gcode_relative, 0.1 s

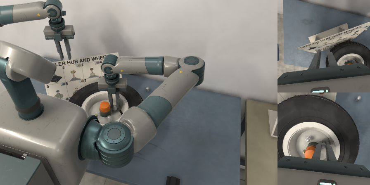R 462 -70 159, 0 0 -100, 26 -97 0, 18. L 560 220 322, 0 0 -100, 34 -94 0, 27. Base. Camera -279 -412 1086, 67 20 -72, 29 -96 1

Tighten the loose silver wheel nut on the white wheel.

T1 G91 G1 X0.0 Y-0.5 Z0.1 A0.0 B0.0 C-5.7 S0.0
